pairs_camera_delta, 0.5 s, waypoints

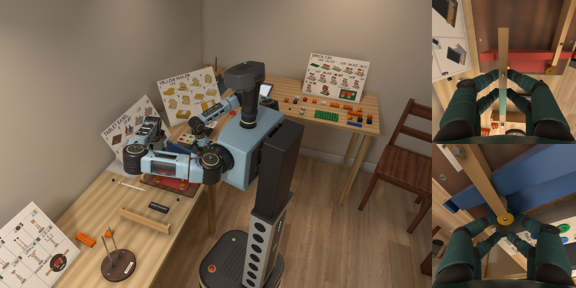R -62 37 1781, 18 63 75, -69 -47 56, 26, tips 19 -19 131, 19 24 131, -19 12 131, -19 -12 131. L -298 75 1555, -5 76 65, 94 26 -23, 5, tips 19 9 130, 19 -12 131, -19 -12 130, -19 9 130. Base. Camera 1212, 1 -77 -64

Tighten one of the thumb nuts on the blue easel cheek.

R: position x=-3 y=-2 z=+1 rotation rx=+0.0 ry=-8.8 rz=-6.8 grip=-3 thumb thumb_x=+0 thumb_y=+1 thumb_z=+0 index index_x=+0 index_y=-5 index_z=-1 middle middle_x=+0 middle_y=-6 middle_z=-1 ring ring_x=+0 ring_y=+9 ring_z=-1 | L: position x=+0 y=+0 z=+0 grip=-5 thumb thumb_x=-1 thumb_y=-28 thumb_z=-18 index index_x=-1 index_y=+41 index_z=-32 middle middle_x=-1 middle_y=+39 middle_z=-30 ring ring_x=-1 ring_y=-38 ring_z=-31 | base forward=+0 left=+0 turn_left=+0.0
